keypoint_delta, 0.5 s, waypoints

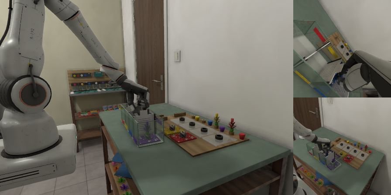R -39 251 819, 12 94 -32, 92 1 38, 0, tips 22 52 176, 23 80 177, 9 64 89, -14 61 79, -31 59 72. Base. Camera 353, -1 19 98, 100 4 0

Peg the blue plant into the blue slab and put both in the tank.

R499505499497502501506502505t500499500i500501500m500500500r500500500l501500501 B500500500
